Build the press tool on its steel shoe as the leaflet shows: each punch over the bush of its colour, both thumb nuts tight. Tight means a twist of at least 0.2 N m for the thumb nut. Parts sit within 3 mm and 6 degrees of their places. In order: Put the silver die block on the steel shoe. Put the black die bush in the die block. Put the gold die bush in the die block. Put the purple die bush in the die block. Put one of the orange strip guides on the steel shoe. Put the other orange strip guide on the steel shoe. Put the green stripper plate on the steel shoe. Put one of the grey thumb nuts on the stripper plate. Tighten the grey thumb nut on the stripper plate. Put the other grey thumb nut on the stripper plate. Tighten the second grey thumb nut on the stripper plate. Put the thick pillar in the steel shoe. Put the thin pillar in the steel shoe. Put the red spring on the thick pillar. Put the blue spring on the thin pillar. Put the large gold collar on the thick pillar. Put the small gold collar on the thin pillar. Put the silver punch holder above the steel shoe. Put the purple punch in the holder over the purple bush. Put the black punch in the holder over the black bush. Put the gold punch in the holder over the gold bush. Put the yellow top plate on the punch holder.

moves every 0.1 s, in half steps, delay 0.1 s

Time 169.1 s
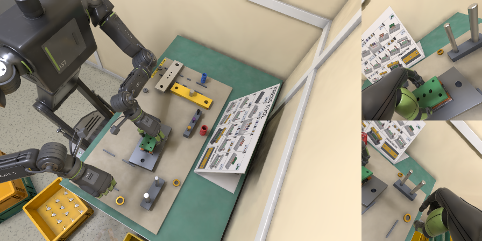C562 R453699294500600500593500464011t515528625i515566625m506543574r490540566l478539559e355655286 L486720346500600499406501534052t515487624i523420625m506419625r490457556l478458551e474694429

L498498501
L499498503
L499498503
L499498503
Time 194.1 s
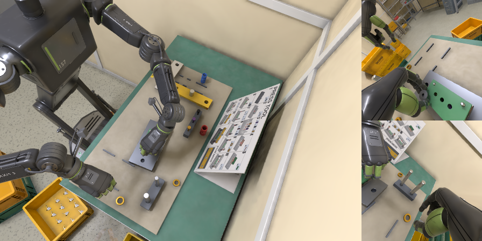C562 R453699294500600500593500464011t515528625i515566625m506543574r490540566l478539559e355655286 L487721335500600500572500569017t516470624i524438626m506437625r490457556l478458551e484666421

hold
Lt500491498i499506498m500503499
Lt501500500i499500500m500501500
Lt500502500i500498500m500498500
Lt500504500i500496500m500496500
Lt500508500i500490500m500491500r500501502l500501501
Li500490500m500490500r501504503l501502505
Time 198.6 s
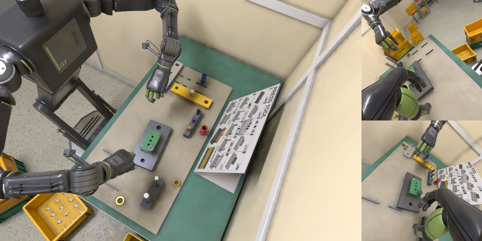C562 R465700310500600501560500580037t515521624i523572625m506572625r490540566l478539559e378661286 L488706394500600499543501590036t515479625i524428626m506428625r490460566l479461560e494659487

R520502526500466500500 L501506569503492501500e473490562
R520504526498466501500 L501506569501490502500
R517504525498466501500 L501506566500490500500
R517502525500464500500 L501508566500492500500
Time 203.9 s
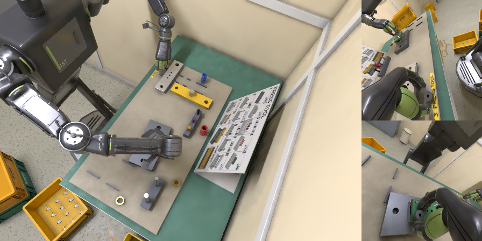C562 R487721335500600500430500571034t515522624i523572625m506571625r490540567l478539559e435665320 L490733458500600500511500599036t515479625i524428626m506428625r490460566l479461560e455648533

Rt500504500i500496500m500495500
Rt500504500m500495500
Rt500504500i500496500m500495500
Rt500499500i500496500m500501500
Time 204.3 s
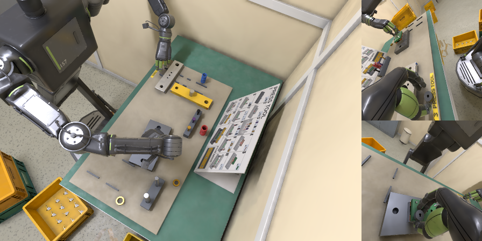C562 R487721335500600500430500571023t515528624i523566625m506564625r490540567l478539559e435665320 L490733458500600500511500599036t515479625i524428626m506428625r490460566l479461560e455648533

Rt500499500m500501500
Rt500504499i500501500m500497499r500500499
Rt501511498i500497499m500494498r500500498l501500498
Rm500494498r500500497
Rt501511497i499495499m500494498r500500497l501500497
Rt501512497m500493498r500500497
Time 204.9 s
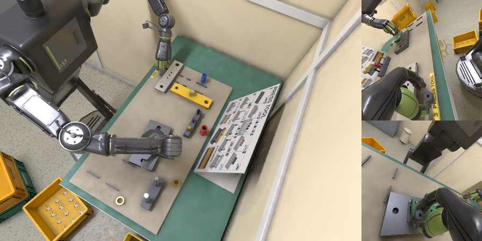C562 R487721335500600500430500572019t515529624i524564625m506563625r490540565l479539558e435665320 L490733458500600500511500599036t515479625i524428626m506428625r490460566l479461560e455648533

Ri499494499r500500497l500500498
Rt501513496i499494498r500500497l500500498
R496498500500506500500m499493497r500500497l500501498
R496498500500518500500t501514496r500501497l500501498
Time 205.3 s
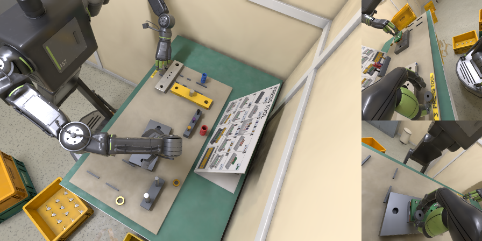C562 R487721335500600500430500571019t515529624i524564625m507562625r490540561l479539555e435665320 L490733458500600500511500599036t515479625i524428626m506428625r490460566l479461560e455648533

R497498499500532500500r500501497l500501498
R496496500501544497500t502515496l500501498
R496496500501552497500 L497496499
R496498500500554500500r500501499l500501499e460508460
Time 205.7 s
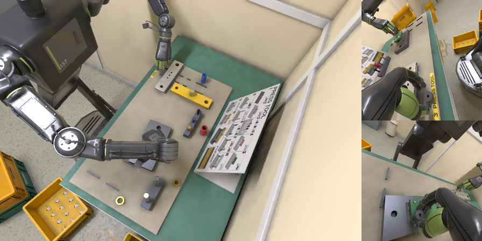C562 R487721335500600499448501585018t514530624i523564625m506562625r490541557l479541552e430666315 L490733458500600500511500599036t515479625i524428626m506428625r490460566l479461560e455648533

R496496502500554500500t504516495i499493498m500492497l500501499e458504460
R495496503502554499500t504517495
R496496500502554499500r499501499
R496496500502554499500 L497498499
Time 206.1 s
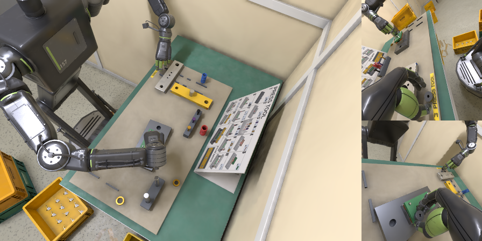C562 R487721335500600499487501599018t514529624i523563625m506562625r490542557l478542551e420668305 L490732458500600500511500599036t515479625i524428626m506428625r490460566l479461560e455648533

R496498500502554499500
R494498501502554499500
R495498503499554498500e455498473
R496498502499554498500e459492476
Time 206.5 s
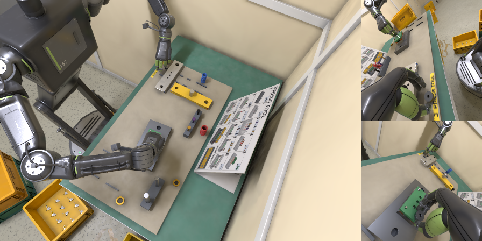C562 R487721335500600500527500596018t514530624i523563625m506562625r490542556l478542551e410671299 L490732458500600500511500599036t515479625i524428626m506428625r490460566l479461560e455648533

R496496502502554499500
R495496503502554499500
R495498503500554500500
R495498503500554500500
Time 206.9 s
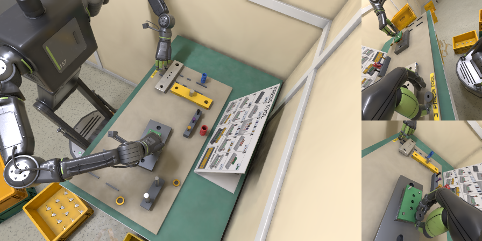C562 R487721335500600500564500577018t513530624i523563625m506562625r490542556l478542551e401669294 L490732458500600500511500599036t515479625i524428626m506428625r490460566l479461560e455648533

R495498503500554500500
R495498503500554500500
R496498502500554500500
R495498503500554500500
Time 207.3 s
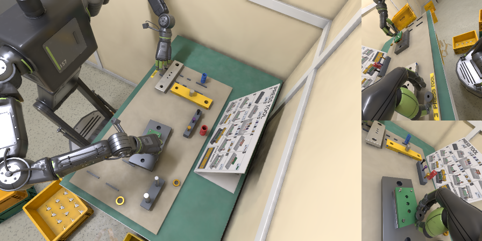C562 R487721335500600500589500545017t513530624i524563625m506562625r490542556l478542551e397668292 L490732458500600500511500599036t515479625i524428626m506428625r490460566l479461560e455648533

R496498504498554501500t506517495m500491496r500501500
R497498504498554501500
R497498504499554498500e519510511
R497496504499554498500
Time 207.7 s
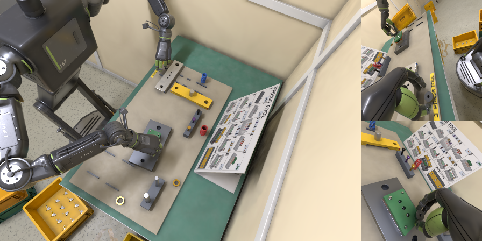C562 R487721335500600500600500505017t514531624i524564625m506563625r490543556l478542551e397670293 L490732458500600500511500599036t515479625i524428626m506428625r490460566l479461560e455648533

R497496504500554500500
R500498504500556500500
R500498504498556501500
R500496504498554501500
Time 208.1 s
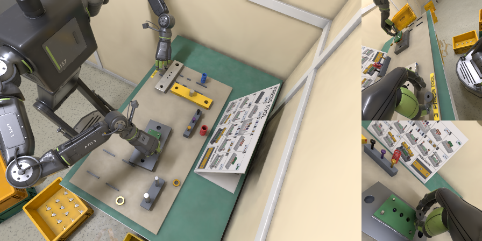C562 R487721335501600501593500464017t515531624i524564625m506562625r490543556l478542551e402674296 L490732458500600500511500599036t515479625i524428626m506428625r490460566l479461560e455648533

R500498504498554501500t503515495i498491497
R500498504498554501500e545510532
R500496504500548500500
R499496503500536500500
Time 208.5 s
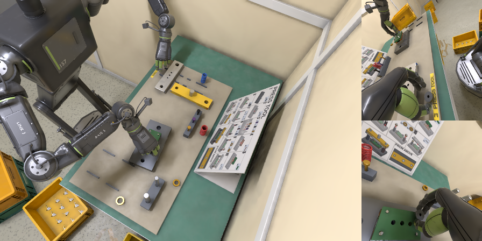C562 R487721335500600500571500430017t515531624i523564625m506562625r490543556l478542551e411677302 L490732458500600500511500599036t515479625i524428626m506428625r490460566l479461560e455648533

R499496503498524501500
hold
hold
hold
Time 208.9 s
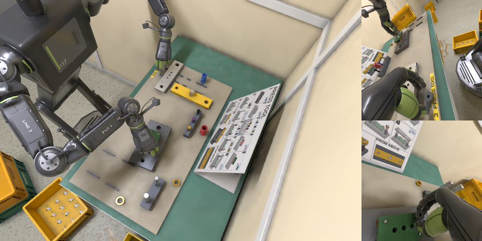C562 R487721335500600500556500417017t515531624i523564625m506562625r490543556l478542551e415678305 L490732458500600500511500599036t515479625i524428626m506428625r490460566l479461560e455648533

Rt501508498i500496499m500495498
Rt499500500i500499500m500499500
Rt500498500i500502500m500502500
R499498503t501496500i499504500m500504500
Rt501491500i500509500m500509500r500499502l500499501
Rt500492500i500508500m501510499r500500504l500500503
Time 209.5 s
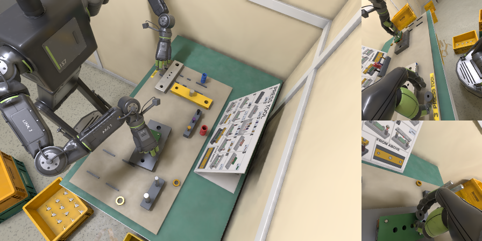C562 R487721336500600500556499417025t515527624i523568625m506567626r490543556l478542551e415678306 L490732458500600500511500599036t515479625i524428626m506428625r490460566l479461560e455648533

R497498499500500500500t500495500i500503500r500499504l500499503
Rm500501500r500499503l501498506
R496498497500490500500i500499500r500497504
R496498497500472500500r500498504l500500503
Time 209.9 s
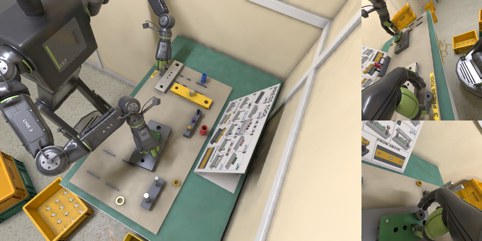C562 R487721336500600500557500418038t515521624i523573625m506574625r490541561l478540556e415678306 L490732458500600500511500599036t515479625i524428626m506428625r490460566l479461560e455648533

R496498497500452500500m500499500l500500502
R496498497500430500500r500500502
R496496497500416500500r500500502e445472456
R497496499502412499500e447468459
